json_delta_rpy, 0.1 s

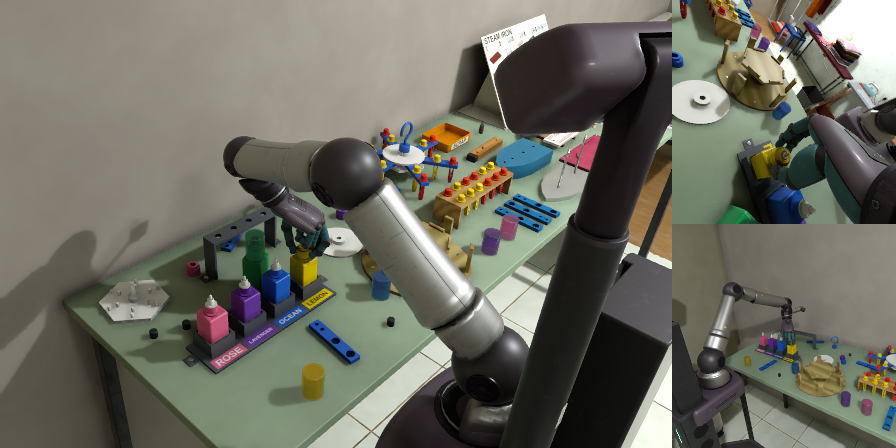R 532 -90 110, 0 0 -100, -79 -61 0, 23, tips 15 26 125, 24 65 126, 6 65 125, -10 43 56, -22 42 51. Base. Camera -188 667 880, 53 -63 -56, -74 -67 5

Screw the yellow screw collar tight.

{"arm": {"grip": 0.30, "thumb": {"thumb_x": 0.0, "thumb_y": -2.7, "thumb_z": 0.1}, "index": {"index_x": 0.1, "index_y": 2.4, "index_z": 0.3}, "middle": {"middle_x": 0.0, "middle_y": 2.3, "middle_z": 0.2}}}
